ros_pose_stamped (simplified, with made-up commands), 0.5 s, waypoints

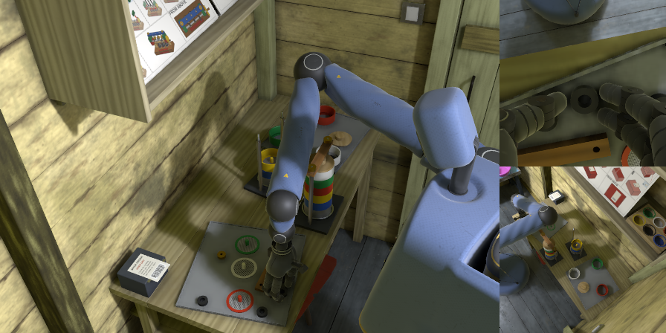R 441 165 34, -1 1 -100, -9 100 1, 35, tips 0 -30 177, 15 28 178, -15 28 178. Base. Camera -272 932 1432, 56 -52 -65, -71 -70 -5
pose: {position: {x: 0.4413, y: 0.1648, z: 0.0337}, orientation: {x: 0.046, y: -0.999, z: -0.006, w: 0.003}}
gripper: {position: 0.0350}
thumb: {thumb_x: 0.0000, thumb_y: -0.0295, thumb_z: 0.1768}
index: {index_x: 0.0152, index_y: 0.0278, index_z: 0.1784}
middle: {middle_x: -0.0152, middle_y: 0.0282, middle_z: 0.1783}
base: {forward: 0.0000, left: 0.0000, turn_left: 0.000}

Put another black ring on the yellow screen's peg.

pose: {position: {x: 0.4410, y: 0.1641, z: 0.0275}, orientation: {x: 0.046, y: -0.999, z: -0.006, w: 0.002}}
gripper: {position: 0.0100}
thumb: {thumb_x: 0.0000, thumb_y: -0.0212, thumb_z: 0.1770}
index: {index_x: 0.0152, index_y: 0.0177, index_z: 0.1785}
middle: {middle_x: -0.0152, middle_y: 0.0183, middle_z: 0.1783}
